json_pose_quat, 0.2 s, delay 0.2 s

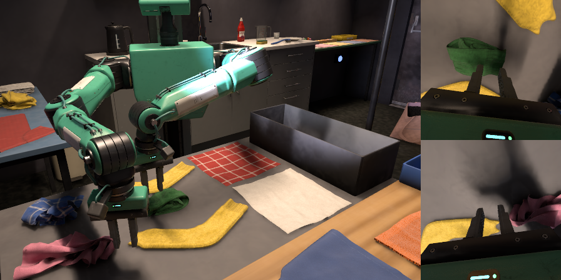R 808 -202 74, 0 0 -100, -13 -99 0, 26. L 606 -131 71, -1 -1 -100, 28 -96 0, 29. Base. Camera 1364 -139 534, -90 20 -40, 23 97 -2
{"right": {"position": [0.808, -0.202, 0.074], "rotation": [0.000, -0.998, 0.067, -0.002], "gripper": 0.026}, "left": {"position": [0.606, -0.131, 0.071], "rotation": [0.002, 0.990, 0.141, -0.003], "gripper": 0.029}, "base": [0.000, 0.000, 0.000]}

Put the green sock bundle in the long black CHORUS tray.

{"left": {"position": [0.604, -0.124, 0.079], "rotation": [0.003, 1.000, 0.030, 0.000], "gripper": 0.102}, "base": [0.000, 0.000, -0.001]}
